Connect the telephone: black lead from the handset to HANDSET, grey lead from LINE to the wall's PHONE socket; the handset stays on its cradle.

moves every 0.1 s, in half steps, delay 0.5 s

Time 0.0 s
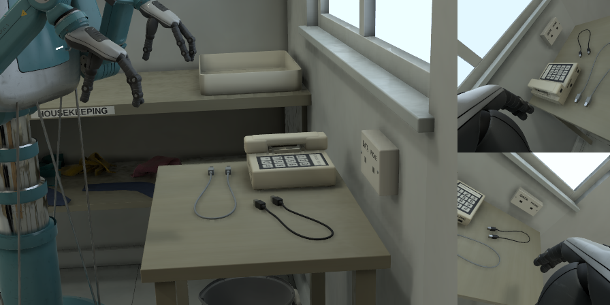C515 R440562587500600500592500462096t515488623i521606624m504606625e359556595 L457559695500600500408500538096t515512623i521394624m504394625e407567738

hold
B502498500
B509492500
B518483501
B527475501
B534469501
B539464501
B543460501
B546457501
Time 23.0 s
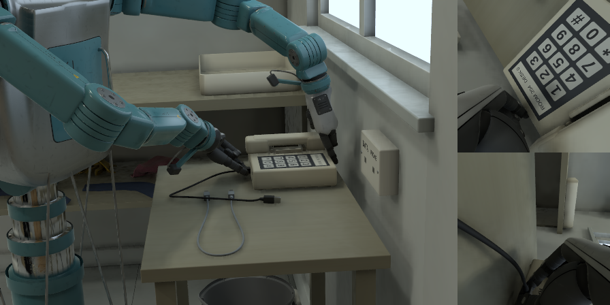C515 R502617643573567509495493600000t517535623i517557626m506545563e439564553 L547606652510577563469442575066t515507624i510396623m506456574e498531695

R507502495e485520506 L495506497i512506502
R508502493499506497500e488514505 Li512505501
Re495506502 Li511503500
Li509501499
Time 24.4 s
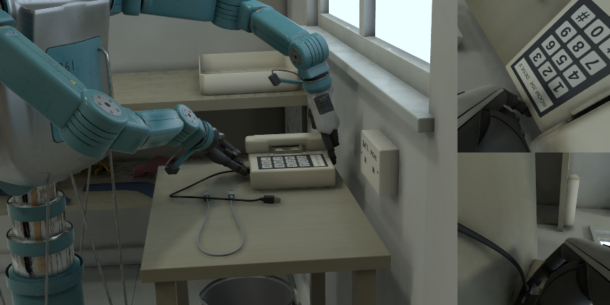C515 R501617643574567506498493600001t517535624i516557626m506545563e437567554 L548606651510577562470443576065t515507624i517399624m506456574e498531694

R491486500t500495499i500506499m500500502 L506472494502506501500i499502500
R483472497t499491500i500510499m500500504 L500460491i497501500
R479460497t498493500i499508499m500499504 L493456492500504500500i495498499
R479450500t498497501i499504500m500497505 L481454494i495496499
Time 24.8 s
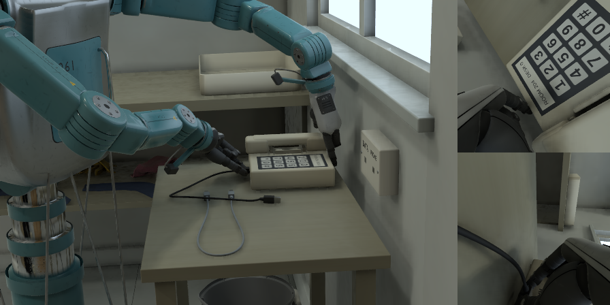C515 R501617644575566505498494600004t517533624i516559626m506545563e437568554 L549606652510577563472442576069t515509624i521395625m506456574e499531693

R482448499m500499507 L468456496
R488456500 L469464499i498498499
R494468499 L477478501502500501500
R498484499m500501502 L488490500e500486504
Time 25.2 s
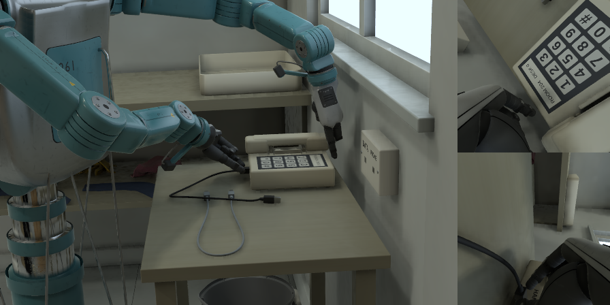C515 R498613643575566505498494600014t517527624i516566625m506545566e437567551 L550600650511577563474441577066t515509624i520401626m506456574e499528694

R500494500
hold
L500500500
Rt500497500i500503500 L499500497t500496501i500506501
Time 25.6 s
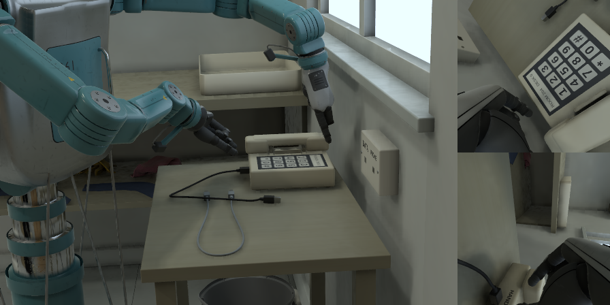C515 R495603643575566505498494600016t515525625i515569625m507543573e438564549 L544591650512577563475441577068t515509624i515397625m506456574e498525698

R498498495504500500500t500492500i500508500 L495502488494502503500t500491501i500511501
R494496490509500500500 L488508473489504508500t500488500i500514500
R492494482513498501500 L478516453482508513500t500490500i500511500
R488490477519498499500 L470522435475510516500t500492499i500511500
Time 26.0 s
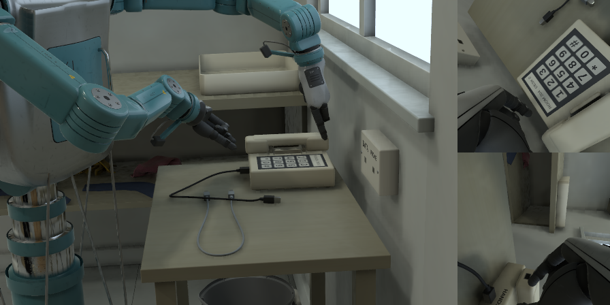C515 R495602643575566505498494600016t515525625i515569625m507544574e439563548 L543591650512577563475441576068t515509624i515397625m506456574e499523698

R486490472523498499500 L465526423470512520500t500490500i500511500
R484488471525498500500 L462528420468512521500t500489500i500505500
R484490471525498500500 L462530420468512521500t500490500i500505500
R485490469525500500500 L462530420468512521500t501492499i501510499m500500499
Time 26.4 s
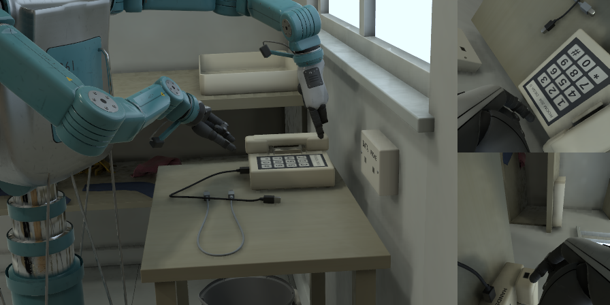C515 R494601641574566510498488599027t515518625i515576625m507544574e436564545 L540592644509582557480446582049t515497625i515412625m506456574e499525697

R485490469523500499500 L463532418465512522500t500502500i500502500m500500501e495538468
R486488472523498499500 L464534421465512522500t500501500i500501500
R485490473523498499500 L465532423469512519500t499500500i499496500m500500501
R487492474522500501500 L468532430471512518500t500498500
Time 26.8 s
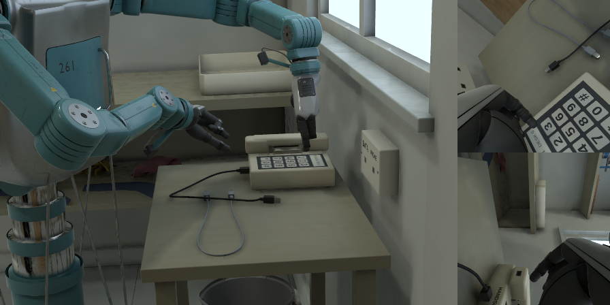C515 R491598636574563522497471596028t515517625i515577625m507544574e428568536 L532599626500593537495464593033t515486625i515421625m506456574e499532692

R491492479518500501500 L476524445478508515500
R493496487512498500500 L483516465485504510500
R497498494 L493508484
L498504495497502501500
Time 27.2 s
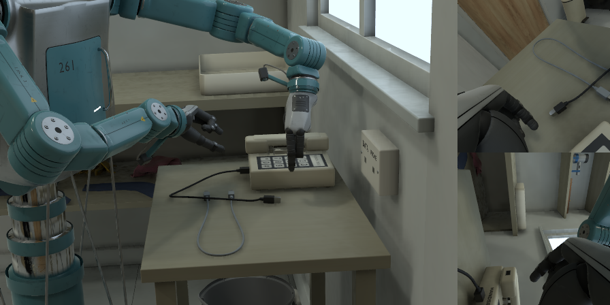C515 R487596630574559533496455589028t515517625i515577625m507544574e419571530 L524606608488598514508487599030t515485624i515425625m506456575e497541684

hold
hold
hold
hold
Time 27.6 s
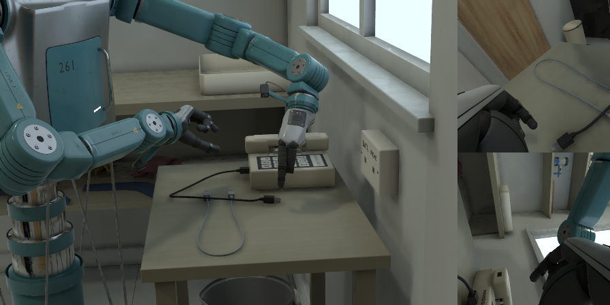C515 R486595627574555539495447584028t515517625i515577625m507544574e414572527 L520609599480598503512499599029t515483624i515423625m506456575e495547678

L493510501500498500500t500495500i500504500
L486520501500496500500
L480528503500496500500t500495500i500504500
L480532503500496500500t500496500i500504500
L485534503t500496500i500504500
L490530501t500496500i500504500
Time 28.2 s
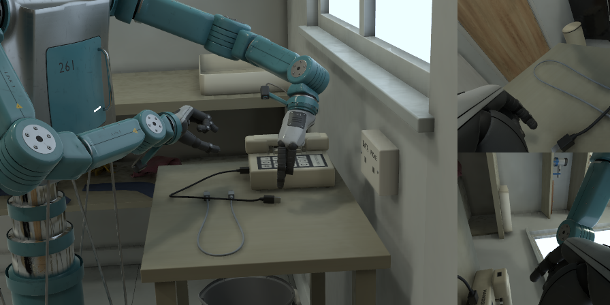C515 R486594627574555539495447584028t515517625i515577625m507544574e414572527 L520609599480598502513500599029t515483624i515423625m506456575e495548678

L496520500t500496500i500504500
L498510499t500496500i500504500
Lt500496500i500504500
Lt500495500i500504500
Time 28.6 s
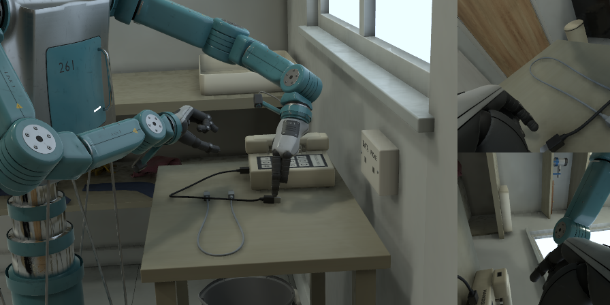C515 R486594627574555539495447584028t515517625i515577625m507544574e414572527 L516616600480598502510500600020t515477624i515428625m506456575e493551680

Lt500495500i500504500
Lt499495500i500504500
Lt499495500i500504500
Lt499495500i500504500
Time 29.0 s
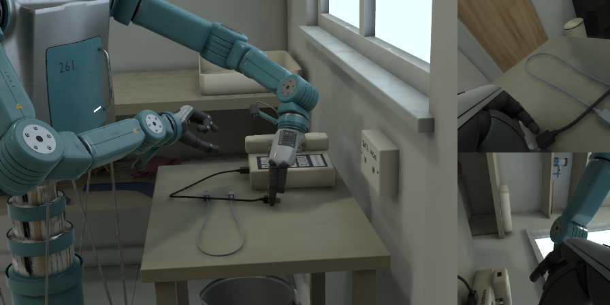C515 R486594627574555539495447584028t515517625i515577625m507544574e414572527 L515619599480598502510500600014t516473625i515433625m506456575e493552679

Lt500495500i501505500
L500498500t500494499i501505500
L500492500t500496498i500502499e505490507
L498480503498500499500t501492497i501507497m500500498e507486516
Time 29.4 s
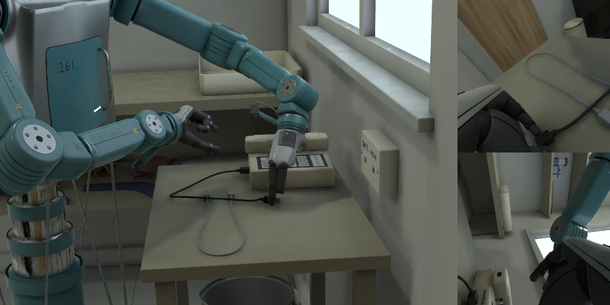C515 R486594627574555539495447584028t515517625i515577625m507544574e414572527 L515619600480598502510500600006t515468625i515437625m506456575e493552679

R499498497504500500500 L490464513489498499500t501489496i502511496m500500497e504488546
R497496494509500500500 L478452527479496500500t501493498i501507498m500500497
R493498487513500501500 L460450547466496499500t501494498i501506498m500500497
R491496483519500499500 L449450563455496498500t501493498i501507498m500500497
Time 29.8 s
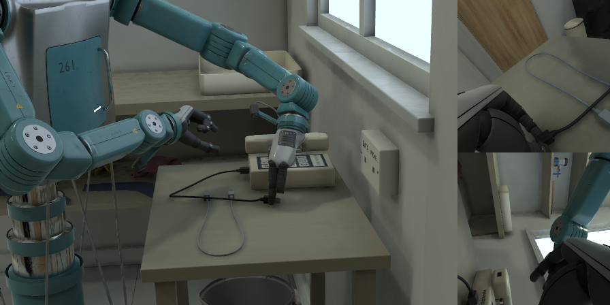C515 R486595627574555539495447584028t515517625i515577625m507544574e414572527 L515619600480598502510500600002t515465625i516440626m506456575e493552680

R490496481521500500500 L440452574450494500500t501491497i501509497m500500497
R492494482521498500500 L438456578447494500500t501490497i501510497m500500497
R494494483521498500500 L441462577447494500500t501489496i501511496m500500497
R493496484521500500500 L448468574453494499500t501488496i502512496m500500497
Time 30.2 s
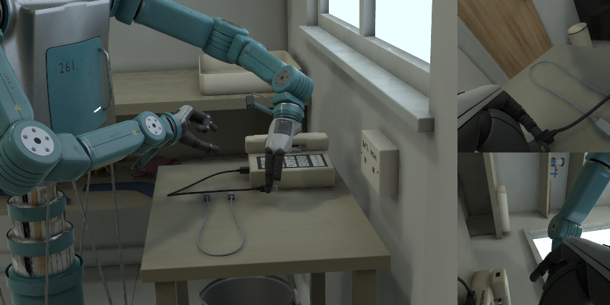C515 R485594626573554541495443582028t515517625i515577625m507544574e412573526 L512611603481598491508510599001t515464624i516440625m506456572e492550695

R493498487516500500500 L461476558464494498500m500500497
R496498491510500499500 L476486539475496500500m500500497e454500538
L489494519m500500497
Lt501490497i502510497m500499498
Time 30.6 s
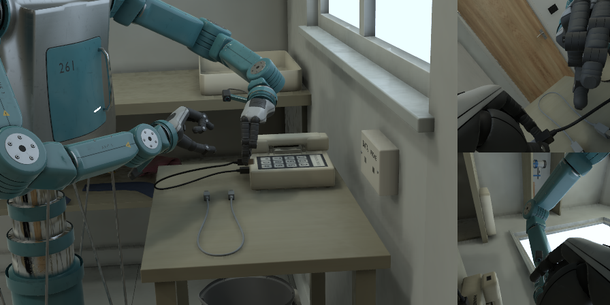C515 R484593622573547550495431573028t515517625i515577625m507544574e406575525 L499601617484588456504545589000t515464624i516441625m506456568e476554723

Lt501494498i501506498
Lt501495499i501505499
Lm500500501
hold
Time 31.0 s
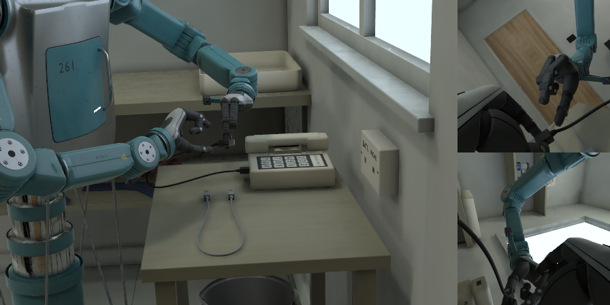C515 R482592620573542554494425565028t515517625i515577625m507544574e403576525 L492595627486576436502564577000t515464624i516441625m507456565e465554733

Lm500501502
R499500502 L500500500498500499500
hold
hold
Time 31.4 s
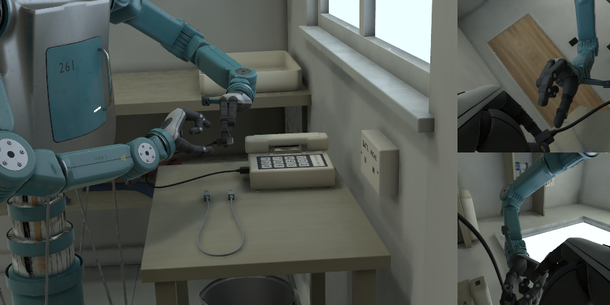C515 R482592620573541554494425565028t515517625i515577625m507544574e403576525 L492595628486576436502565576002t515464624i516440625m507455563e465554733

hold
R504506505t500507500i500495500
R510510510
R515514515499502497500t500507500
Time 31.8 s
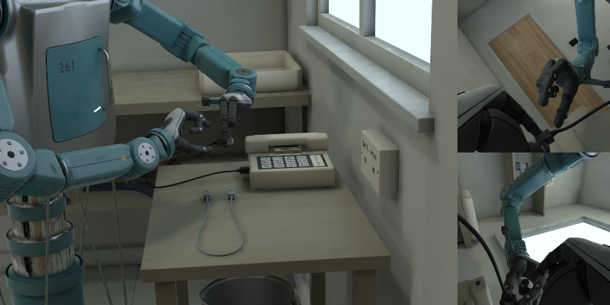C515 R482592620573542554494425565028t515517625i515577625m507544574e403576525 L492595628486575436502565576001t516464624i516440626m507456565e465555733

R516514516497502496500t500505500i500496500
R519514515t500505500i500496500
R522512514t500505500i500496500
R517510511t500505500i500496500
Rt500505500i500496500
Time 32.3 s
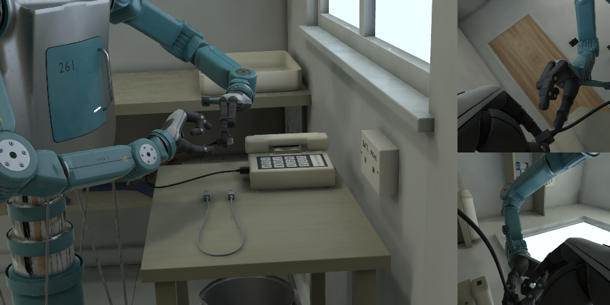C515 R484593622573541554494425565020t515523625i515573625m507544574e405578527 L492595628486575436502565576001t516464624i516440626m507456565e465555733

R502500501t500505500i500496500
Rt500505500i500495500
Rt500505500i500495500
Rt500503500i500495500
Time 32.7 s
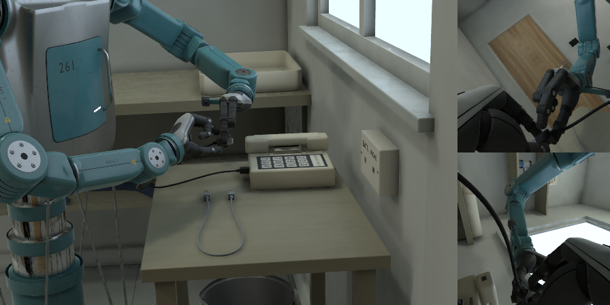C515 R488596625574541553494425566012t515529625i515568625m507544574e408579531 L492595628486575436502565576001t516464624i516440626m507456565e465555733

Rt499500499i500495500
Rt500504498i500498499
Rt500510497i501494498m500500498
Rt501515496i502490496m500500497
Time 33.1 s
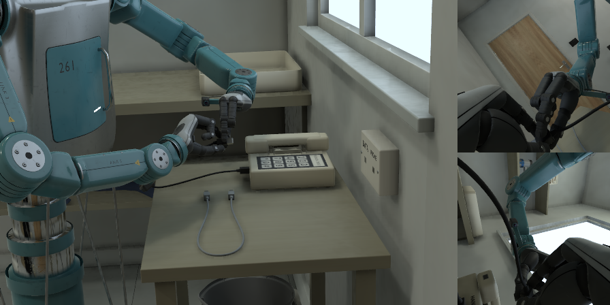C515 R488596625574541553494425566004t515534625i515563625m507544574e408579532 L492595628486575436502565576001t516464624i516440626m507456565e465555733

Rt501515496i502488496
Rm500500497 Lt500496499i500505498
R499498502m500500497 L500500500t500499500i500502500
R499496502m500500497 L500496500t500501500i500499500
